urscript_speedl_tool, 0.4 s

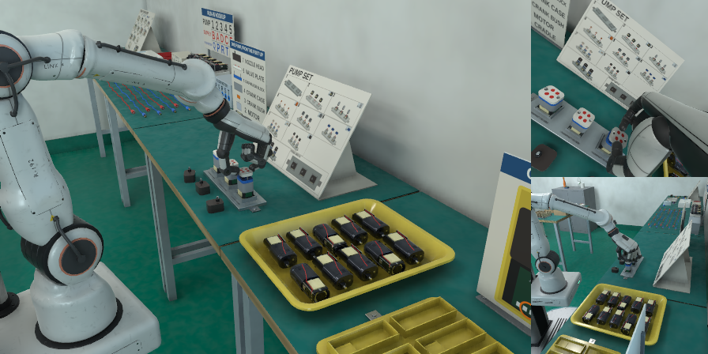R -64 507 1121, -4 100 1, 89 3 45, 13, tips 25 42 154, 25 90 156, 9 64 89, -15 61 79, -31 59 73. Base. Camera 585, -1 42 91, 100 2 0

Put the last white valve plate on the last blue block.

speedl(in_tool([-0.001, 0.001, 0.014, 0.00, 0.00, 0.00]), a=5)
rq_move(255)
set_thumb([0.000, 0.000, 0.000])
set_index([0.000, 0.000, 0.000])
set_middle([0.000, 0.000, 0.000])
set_ring([0.000, 0.000, 0.000])
set_little([0.000, 0.000, 0.000])
set_base([0.000, 0.000, 0.000])
